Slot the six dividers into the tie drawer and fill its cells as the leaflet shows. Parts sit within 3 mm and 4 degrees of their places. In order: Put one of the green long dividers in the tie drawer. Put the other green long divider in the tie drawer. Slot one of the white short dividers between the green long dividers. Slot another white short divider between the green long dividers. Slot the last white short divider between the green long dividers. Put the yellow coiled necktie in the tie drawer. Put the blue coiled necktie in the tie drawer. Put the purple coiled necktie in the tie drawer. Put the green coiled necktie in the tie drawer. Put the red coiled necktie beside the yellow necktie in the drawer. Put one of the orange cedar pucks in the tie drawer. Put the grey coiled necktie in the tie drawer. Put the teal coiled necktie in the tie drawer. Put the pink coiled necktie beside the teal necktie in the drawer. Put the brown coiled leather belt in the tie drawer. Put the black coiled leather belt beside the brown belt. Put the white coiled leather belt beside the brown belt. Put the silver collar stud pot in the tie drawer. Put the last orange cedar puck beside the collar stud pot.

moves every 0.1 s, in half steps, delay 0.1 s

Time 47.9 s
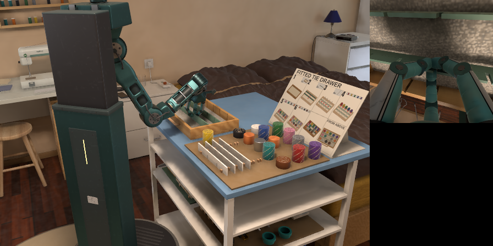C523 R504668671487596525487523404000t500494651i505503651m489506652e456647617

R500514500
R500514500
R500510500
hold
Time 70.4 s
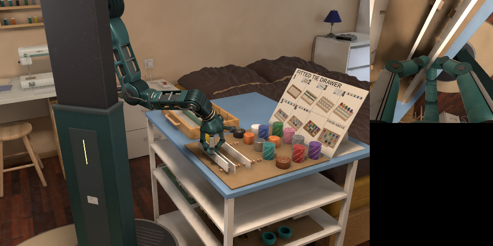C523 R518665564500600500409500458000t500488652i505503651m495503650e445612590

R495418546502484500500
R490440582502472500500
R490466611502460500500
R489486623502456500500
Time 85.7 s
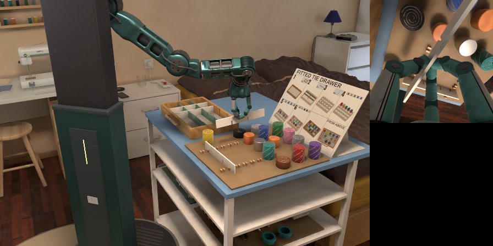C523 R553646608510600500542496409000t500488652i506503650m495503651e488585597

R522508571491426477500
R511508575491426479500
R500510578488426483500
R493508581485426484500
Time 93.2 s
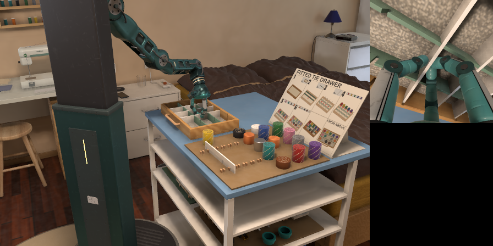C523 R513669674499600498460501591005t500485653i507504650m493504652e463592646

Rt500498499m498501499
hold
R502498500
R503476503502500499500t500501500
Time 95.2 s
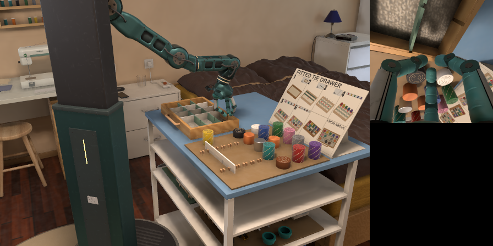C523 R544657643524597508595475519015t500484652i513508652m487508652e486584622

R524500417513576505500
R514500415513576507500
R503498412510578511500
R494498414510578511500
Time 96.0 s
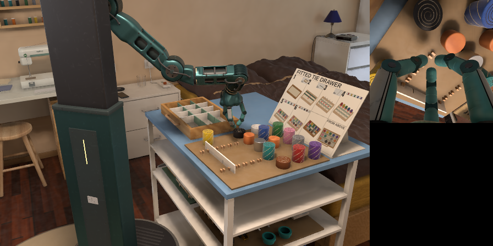C523 R545655605514599499549492413015t500484652i513508652m486508652e479594596

R434500441507576512500
R426502449507576514500
R427502454505578514500
R443504455504578509500
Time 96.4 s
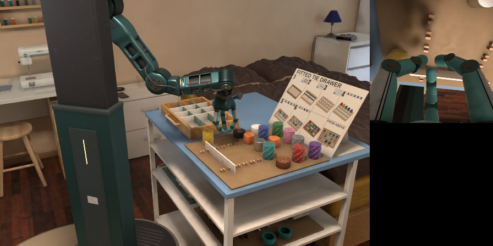C523 R533655593505600499501499400015t500484652i513508652m486508652e466603592

R464508452503578505500
R484512447501578502500
R497514444500578502500
R505520446498574501500
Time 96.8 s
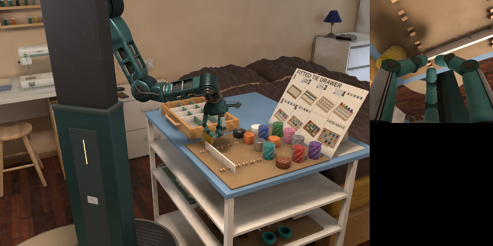C523 R524655583500600501445501416015t500484652i513508652m486508652e453609591

R506526450498566501500
R505532462498550500500
R502536474498534500500
R501526488498518500500
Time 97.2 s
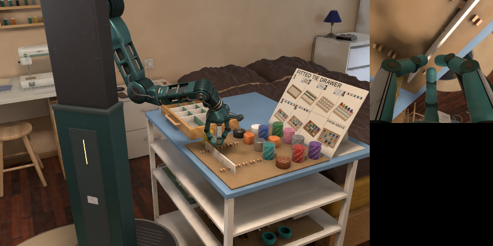C523 R525660572499600501412500452015t500484652i513508652m486508652e450610590

R501512496
hold
hold
R498514500500498498500t500497500i503502500m498501500
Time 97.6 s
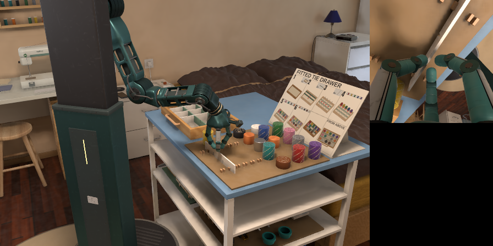C523 R525663570499600500409499459015t500484652i513508652m486508652e449610591

R498524500
R498530500t500498500m498501500
R500528500
R500524500
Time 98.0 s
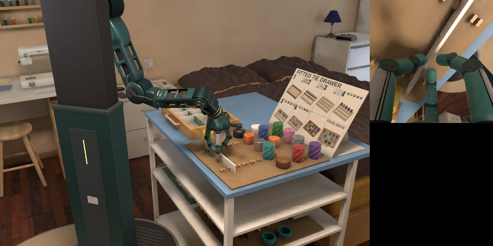C523 R525667570500600500409500458020t500482652i516509652m485509652e449610591

R500516500
hold
R500504500
hold
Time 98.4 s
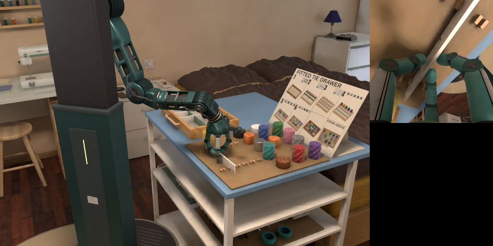C523 R525670570500600500409500458021t500482652i516509652m484509652e449610591

hold
Rt500502500i499499500m502499500
Rt500505500i497498500m504498500
Rm504498500
Rt500505500i497498500m504497500
Rt500504500i497498500m504497500
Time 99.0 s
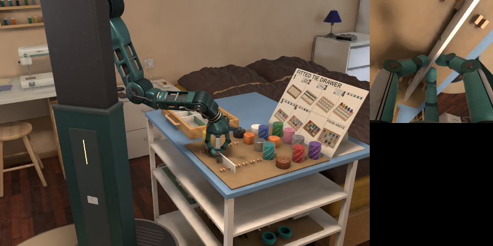C523 R525670570500600500409500458013t500486652i514508652m488507653e449610591

Rt500502500i496498500m505497500
Rt500499500m500500499
Ri496498500
Ri496498500
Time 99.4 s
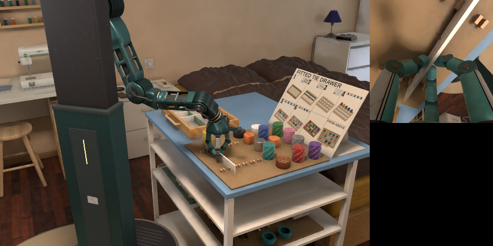C523 R525670570500600500409500458009t500486653i511506652m490506653e449610591

Ri496497500
Ri495497500
Rt500506497i493496496m505497497
Rt500518491i480488485m519489488
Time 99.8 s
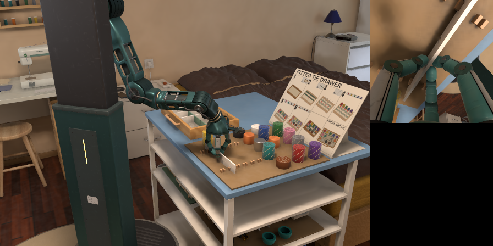C523 R525670570500600500409500458008t500485653i507504654m489506652e449610591

Rt500527483i470483472m529483476
R500498500t500530480i468481468m530483473
R500476500
R500448502500498500500m528484474
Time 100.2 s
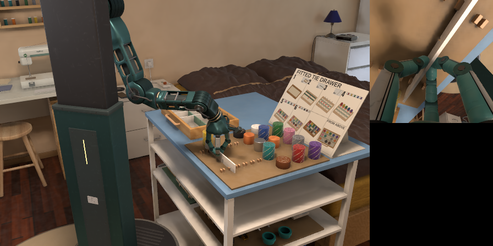C523 R525669570500600500409500458000t500488652i505503651m494503649e449611591

R500426510500484500500
R501418521500468500500
R501436531500448500500
R502462542502432500500
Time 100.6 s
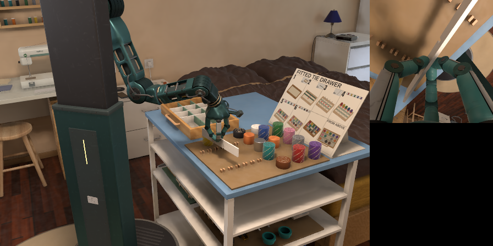C523 R525653573501600500417501444000t500488652i505503651m495503649e450610590

R512478544500424500500
R526488539500422498500
R548494532499422496500
R568496527496424493500
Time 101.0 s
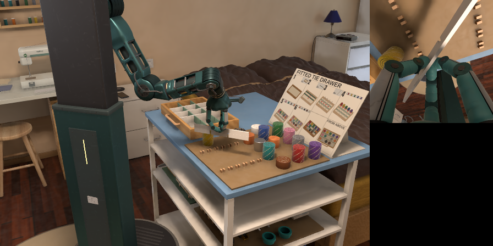C523 R528649582502600500460501408000t500488652i505503651m494503649e458607589

R580498528493426488500
R583502530491426486500
R575506539489426485500
R561506548489426485500
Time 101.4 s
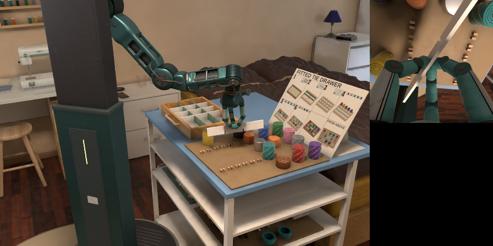C523 R545649588511599497515496401000t500488652i505503651m495503649e475596588

R544506556489426487500
R532506561488426489500
R527508566486428488500
R522508571486426488500
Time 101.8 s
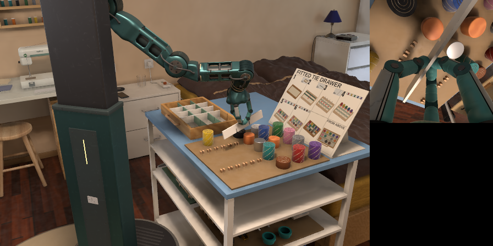C523 R555650603523597498568482429000t500488652i505503651m495503649e488584597

R513506573486426490500
R504506575485426492500
R498506576483426494500
R492506576483428494500
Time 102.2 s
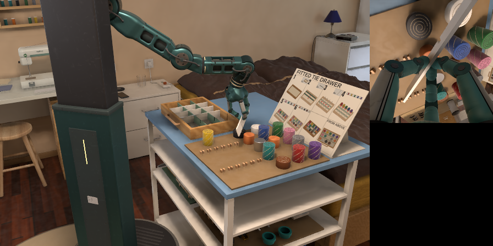C523 R557651617529596502592473471000t500488652i505503651m495503649e491581605

R488504575483428494500
R486504575483426496500
R486502573482426498500
R485500572482428500500
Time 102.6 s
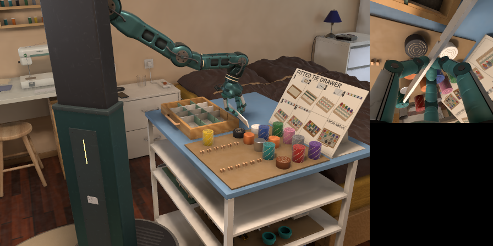C523 R553651635530595506589470534000t500488652i505503651m495503649e489581620

R481500571482428500500
R479500569482428500500
R476500564481428502500
R475498560481428504500
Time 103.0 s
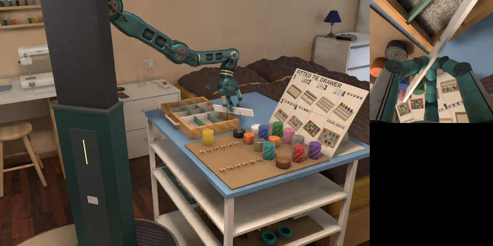C523 R549651648526596508563476574000t500488652i505503651m495503649e486581629

R468498554480428507500
R462500548479428509500
R447504532481428512500
R430506516481428512500
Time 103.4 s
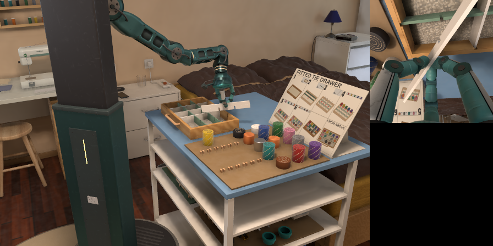C523 R541650659517598506515492599000t500488652i505503651m495503649e480582638

R421510502483432510500
R422514491488440507500
R434518482489456510500
R453518480491474512500
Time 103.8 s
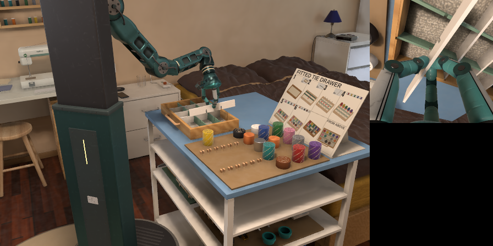C523 R525652658508600500468503595000t500488652i505503651m495503649e464597635

R476512488494490509500
hold
R500504500500500500500
R502502500
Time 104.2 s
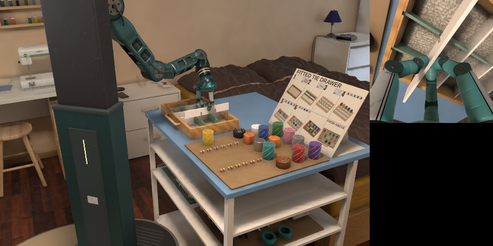C523 R520653656504600497461504592000t500488652i505503651m495503649e460601633

R500502500
R500510500506498501500
R500518500510496502500
R500518500
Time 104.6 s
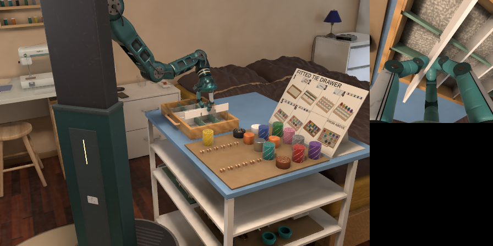C523 R520655656503600499460502592000t500488652i505503651m495503649e459601632

R500516500
R500512500
R500508500
R498506500
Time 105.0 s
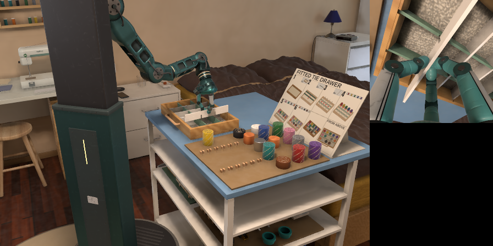C523 R520657656503600501459500591000t500488652i505503651m495503649e459602631

R498506500
R500504502500502498500
R500504502500504498500
R500506500500502502500
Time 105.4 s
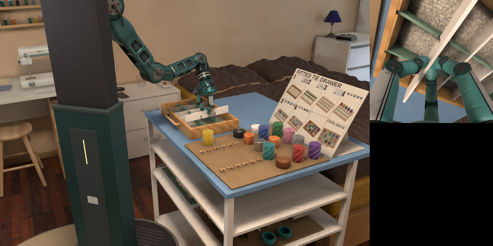C523 R520658656504600501460500592000t500488652i505503651m494503649e459602631

R500508498
R500508498499500504500
R500508500499500504500
R500506500499498504500
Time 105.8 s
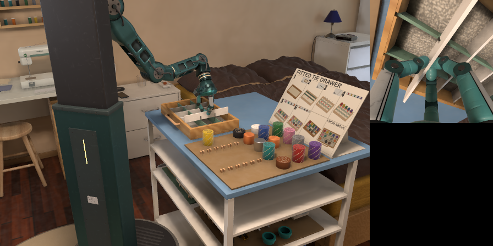C523 R520659656501600501460500592000t500488652i505503651m495503649e459602631

R500504502
R500504502500498500500
R499504504500498500500
R501506502
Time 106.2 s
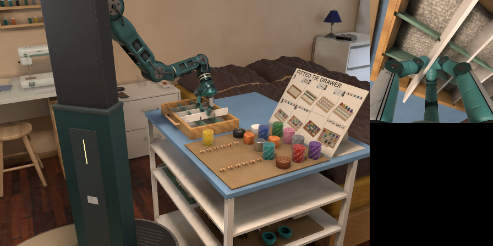C523 R520660656500600500459500591000t500488652i505503651m495503649e460601632

R502508500500500502500
hold
hold
hold
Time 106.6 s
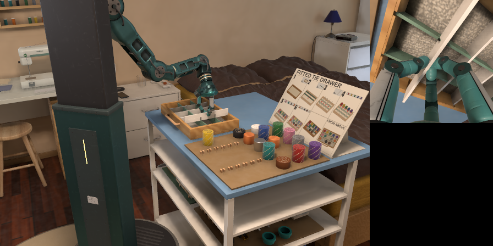C523 R520660656499600500459500591000t500488652i505503651m495503649e461601632

hold
R502506500498500500500
R501512502
R500514502499500498500
R500514502
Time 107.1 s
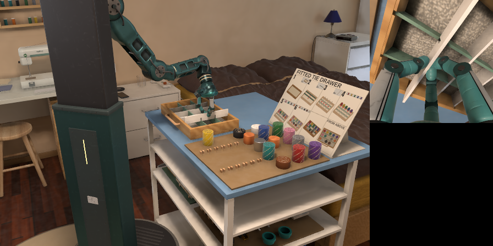C523 R520662656500600499459501591000t500488652i505503651m495503649e461600633

R500514500
R502514500
R500514500
R500514500
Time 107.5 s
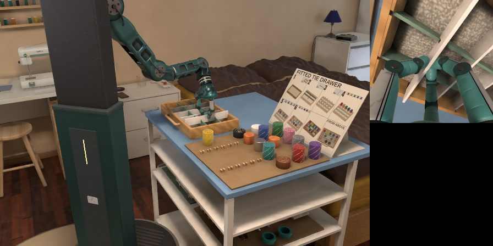C523 R520664656500600499459501591000t500488652i505503651m495503649e461600633

R500514500
R502512500
R500514500
R500514500
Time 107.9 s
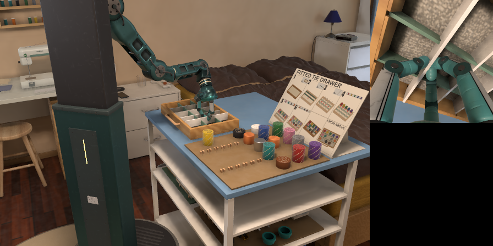C523 R520666656500600499459501591000t500488652i505503651m495503649e461600633

R501514502
R501514502
R500514500
R500510500
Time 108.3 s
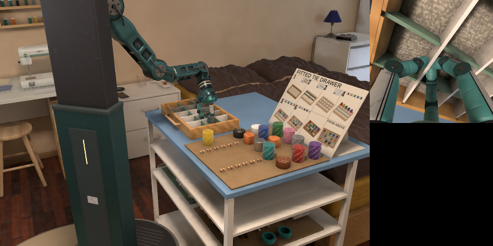C523 R520669656500600499459501591000t500488652i505503651m495503649e462600633

Rm528484475
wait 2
Rt500516492i482490487m516491489
Rt500501500i499500500m501500500
Rt500499500i501500500m499500500
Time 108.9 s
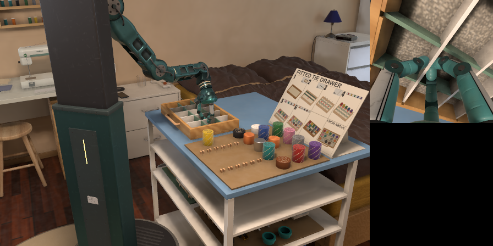C523 R520669656500600499459501591000t500488652i505503651m495503649e462600633

Rt500499500i501501500m499501500
Rt500499499i501501499m499501499
Rt500499499
hold
